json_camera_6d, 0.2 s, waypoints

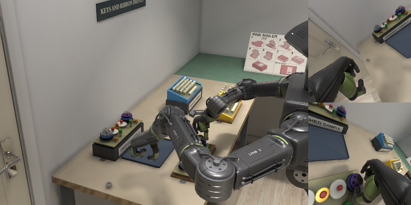R 206 158 1582, 1 93 38, -36 -35 86, 26, tips 15 17 107, 16 74 108, 6 43 70, -10 41 61, -22 40 55. L -34 201 1223, 0 91 42, 92 16 -36, 11, tips 17 -28 106, 18 -66 108, 6 -43 74, -10 -40 66, -21 -39 59. Base. Camera 1687, 0 -91 -41
{"right": {"position": [0.206, 0.158, 1.582], "rotation": [-0.931, 0.149, -0.332, -0.364, -0.349, 0.864], "gripper": 0.026, "thumb": [0.015, 0.017, 0.107], "index": [0.016, 0.074, 0.108], "middle": [0.006, 0.043, 0.070], "ring": [-0.010, 0.041, 0.061], "little": [-0.022, 0.040, 0.055]}, "left": {"position": [-0.034, 0.201, 1.223], "rotation": [0.391, -0.384, 0.836, 0.920, 0.160, -0.357], "gripper": 0.011, "thumb": [0.017, -0.028, 0.106], "index": [0.018, -0.066, 0.108], "middle": [0.006, -0.043, 0.074], "ring": [-0.010, -0.040, 0.066], "little": [-0.021, -0.039, 0.059]}, "base": [0.000, 0.000, 0.000]}

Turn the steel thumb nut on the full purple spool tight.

{"right": {"position": [0.207, 0.157, 1.583], "rotation": [-0.931, 0.155, -0.329, -0.364, -0.366, 0.857], "gripper": 0.023, "thumb": [0.016, 0.020, 0.107], "index": [0.016, 0.074, 0.108], "middle": [0.006, 0.043, 0.073], "ring": [-0.010, 0.040, 0.066], "little": [-0.022, 0.040, 0.058]}, "left": {"position": [-0.034, 0.201, 1.223], "rotation": [0.391, -0.383, 0.837, 0.920, 0.160, -0.357], "gripper": 0.012, "thumb": [0.017, -0.027, 0.107], "index": [0.018, -0.066, 0.108], "middle": [0.006, -0.044, 0.074], "ring": [-0.010, -0.040, 0.066], "little": [-0.021, -0.039, 0.059]}, "base": [0.000, 0.000, 0.000]}
